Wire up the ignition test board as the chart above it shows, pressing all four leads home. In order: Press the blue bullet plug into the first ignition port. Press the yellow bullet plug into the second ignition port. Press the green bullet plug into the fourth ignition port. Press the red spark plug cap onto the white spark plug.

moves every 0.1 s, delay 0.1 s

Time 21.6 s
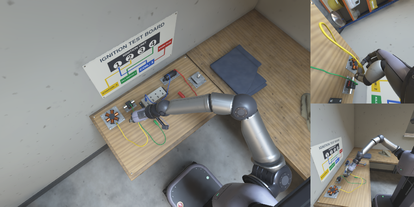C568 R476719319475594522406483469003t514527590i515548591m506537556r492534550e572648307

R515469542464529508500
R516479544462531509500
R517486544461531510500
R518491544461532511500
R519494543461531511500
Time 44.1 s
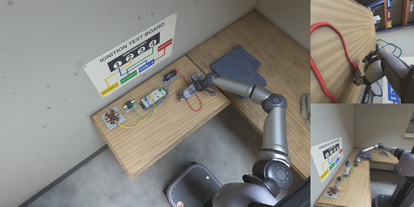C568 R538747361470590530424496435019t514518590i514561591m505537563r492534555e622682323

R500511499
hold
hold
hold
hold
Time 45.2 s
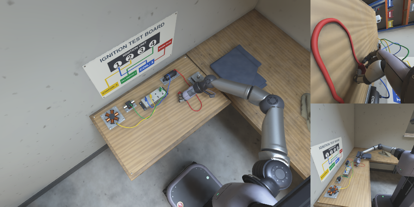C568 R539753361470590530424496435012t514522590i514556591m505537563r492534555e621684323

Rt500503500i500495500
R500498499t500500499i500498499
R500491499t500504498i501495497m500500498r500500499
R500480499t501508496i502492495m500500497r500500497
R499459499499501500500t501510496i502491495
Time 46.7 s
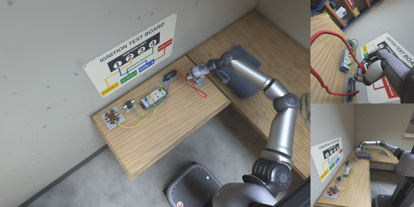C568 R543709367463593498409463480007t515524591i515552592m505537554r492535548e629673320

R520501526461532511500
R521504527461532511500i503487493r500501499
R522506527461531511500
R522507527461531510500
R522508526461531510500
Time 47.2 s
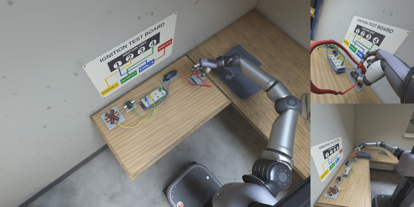C568 R549710376446580474417455534007t514525591i519551592m505538553r492536547e632677320

R521509525461532510500
R521511524461532510500
R519515522462531509500t504512495
R518520519463529508500
R514524515470524507500
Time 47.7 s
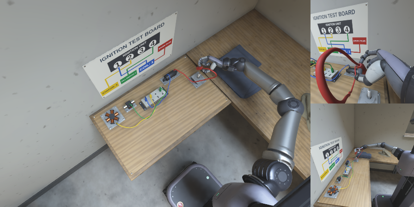C568 R557713386422552466451482585006t513525590i521550592m505538553r492536547e636679318

R510526511477518505500
R506524506486511503500t505512494i497488492
R503519503
R501511500497503501500
R500505499
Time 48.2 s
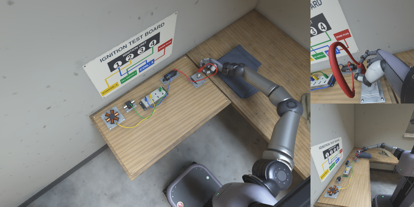C568 R560722390413539471470503595006t515525590i521550592m505538553r492536547e637682318

hold
hold
hold
R499500499496502494500t505512494i497487491e502497500
R499501498493505489500
R499501498491506486500
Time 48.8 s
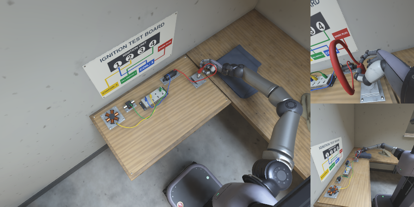C568 R560723390412539472471504596007t516525591i520551592m505538553r492536547e637682318

R499501499491507486500t501513494i501489494
R500501499492506488500
R500502500494504491500
R500505500
R500508499
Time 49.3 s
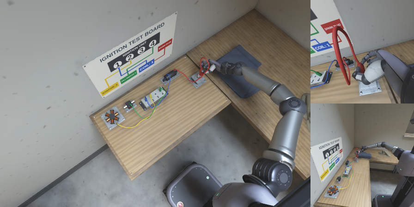C568 R560725390418550473481519596007t520525591i517551592m505538553r492536547e637677317

R500510499
R500510499
R500507499
hold
Rt498513494i500489493
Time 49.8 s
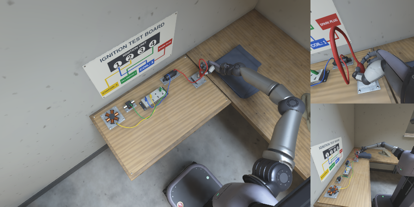C568 R561728390419552473482521596007t520525591i517551592m505538553r492536547e636677318

R499500499
hold
hold
hold
hold
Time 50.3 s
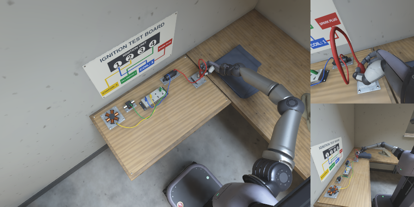C568 R561729390419552473482521596007t519525591i515551592m505538553r492536547e636678318

R500495499
R500490499
R500486499
R499485499
R499489499
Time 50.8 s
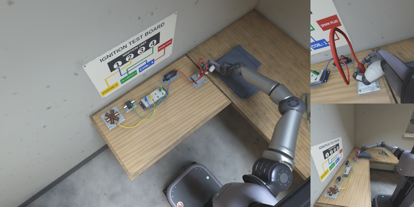C568 R561726390419552473482521596007t518525591i515551592m505538553r492536547e636677318

hold
R500497499
Rt498513494
hold
hold
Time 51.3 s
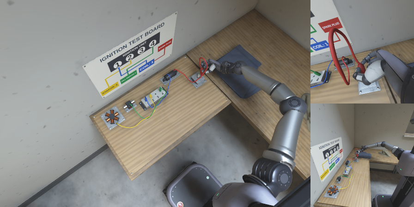C568 R561725390419552473482521596007t517525591i515551592m505538553r492536547e636676318

hold
hold
hold
R499499498505497506500
R498500499509494513500
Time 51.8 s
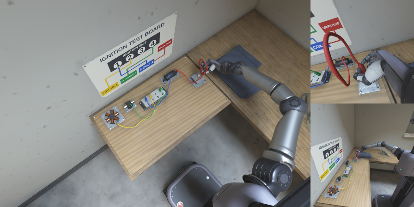C568 R561724390419552473481521596007t516525591i515551592m505538553r492536547e636676318

R499501499513492518500
R500500500514492519500
R501499500513493518500
R500498500512494515500
R499498500509496512500
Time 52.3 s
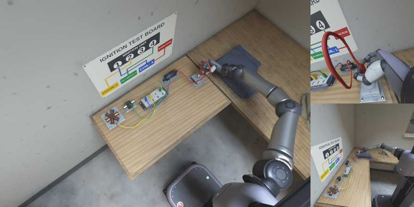C568 R560724390412537471469501595007t516525591i515551592m505538553r492536547e637684318

R499499500506497508500
R500503499
R500507499502499502500
R499509499
R499510499
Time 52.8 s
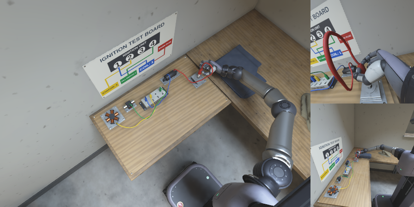C568 R560725390410531471466491594007t516525591i515551592m505538553r492536547e635688318

hold
hold
hold
Rt498513493
hold
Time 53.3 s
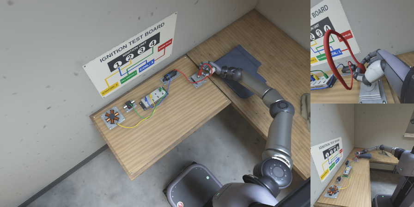C568 R560727390410531471467491594007t517525591i515551592m505538553r492536547e634689319

hold
R500500499t499519489i504482488
R500501499t501526483i506477482
R500504499i506476481
R499508499t501527482
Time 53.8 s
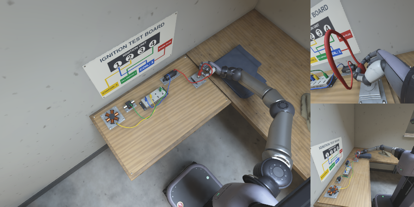C568 R560728390410531471467491594007t517525591i515551592m505538553r492536547e634689319

R499510499t501527481
R499513499499499500500
R500515499
R500516499
R500518499500500499500
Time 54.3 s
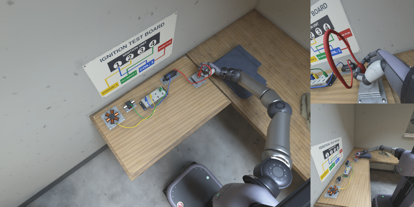C568 R560730390409530470466491594006t518525591i515551592m505538553r492536547e632690319

R499520498
R499519499
hold
hold
hold
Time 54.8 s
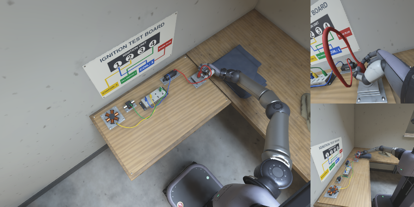C568 R560732390409530471466490594006t519526590i515552592m505538553r492536547e631692320

R500516500
R500518500
hold
R499517500
R499512499t499525483
R500506499
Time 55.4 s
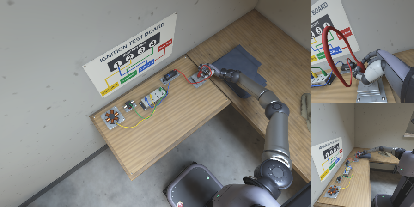C568 R560732390409530471466489594006t520526590i516552592m505538553r492536547e630692320

R500500499
R500496499t499520488i504480486
R500495499t499508497i501492497
R500495499t500499500i501500500
R501496499t501498500i500502500
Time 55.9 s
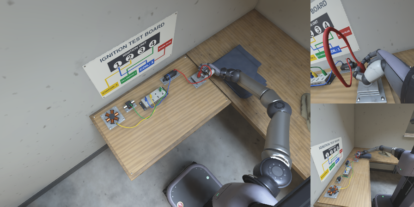C568 R560732390410531470466491594006t519526591i515551592m505538553r492536547e632691319

R502497499t501500499i500501500
R506497501t501499499i500501499
R512496503t500494500i500506500m500500501r500500501
R520491506t497488501i498513499m500499504r500499504
R527485507t495489502m500500505
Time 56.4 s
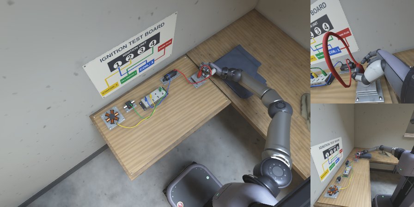C568 R562731391410531470466491594013t520521590i515556592m505538553r492536547e633690319

R532474509t495494500m500500505r500499504
R535466510t496498499m500500505r500499504
R532464509m500499504r500499504
R528467507r500499503
R519474505m500500502
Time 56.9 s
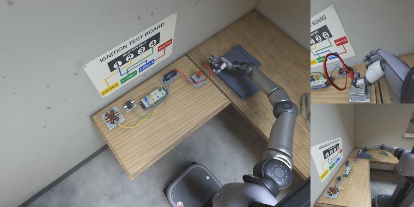C568 R574720395410531470466491594026t514513590i513566591m505537561r492534554e636687318

R513481503
R506489501
R503494500
hold
hold
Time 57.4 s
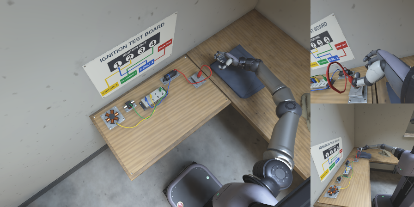C568 R579715396410531470466491594026t514513590i513566591m505537563r492534555e638685317

hold
hold
hold
R499499499
hold
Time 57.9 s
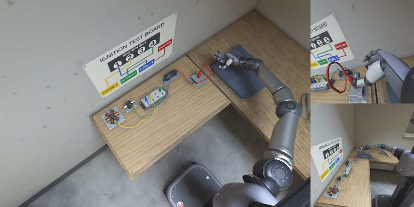C568 R579715396410531470466491594026t514513590i513566591m505537563r492534555e638685317

hold
hold
hold
hold
hold
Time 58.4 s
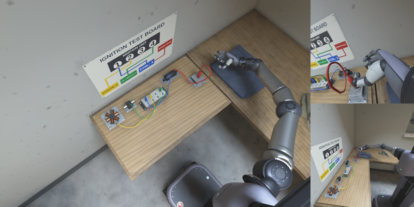C568 R579715396410531470466491594026t514513590i513566591m505537563r492534555e638685317

done
